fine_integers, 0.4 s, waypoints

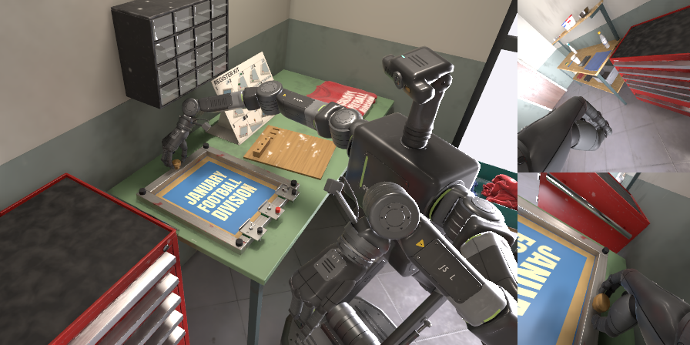R 424 -684 55, 0 0 -100, 97 26 0, 39, tips 15 20 124, 24 74 126, 6 74 126, -9 40 66, -22 39 60. L 504 246 401, 0 0 -100, -100 0 0, 0, tips 13 -49 121, 21 -45 123, 5 -50 125, -12 -51 122, -28 -88 110. Base. Camera 780 520 975, -41 -67 -61, -87 49 5
42357,-68388,5545,-19078,-24944,67,3861,1512,2011,12442,2356,7361,12567,586,7382,12567,-950,4019,6627,-2163,3885,5958,50383,24630,40149,-22192,22230,12,0,1298,-4923,12097,2091,-4499,12322,509,-5044,12466,-1209,-5075,12169,-2759,-8809,10957,0,0,0

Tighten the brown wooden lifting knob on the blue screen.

42524,-68308,5450,-16139,-26920,38,3897,1524,1928,12444,2402,7341,12563,584,7389,12563,-950,4021,6641,-2142,3888,5887,50406,24601,40144,-22129,22201,17,58,2105,-8235,9817,1863,-2650,11211,494,-3829,11828,-1216,-5118,12176,-2747,-8747,11009,-15,-2,2
